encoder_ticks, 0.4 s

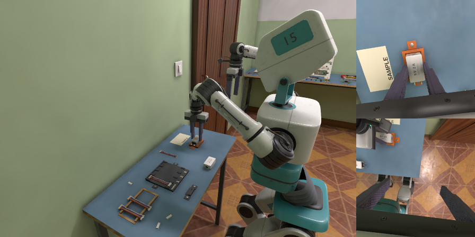R joints 150 43 -110 104 -44 102 -121, 340 -197 271, 0 0 -100, 0 -100 0, 128. L joints 123 -4 -130 75 -40 66 147, 473 -26 39, -4 -2 -100, -100 -3 4, 37. Torso joints 224. Base. Camera 27 874 635, 49 -76 -42, -85 -53 -1
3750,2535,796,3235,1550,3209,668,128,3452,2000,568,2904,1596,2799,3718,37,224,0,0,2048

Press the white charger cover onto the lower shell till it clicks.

3749,2534,795,3233,1549,3209,667,128,3443,1999,563,2904,1592,2790,3718,28,224,0,0,2048
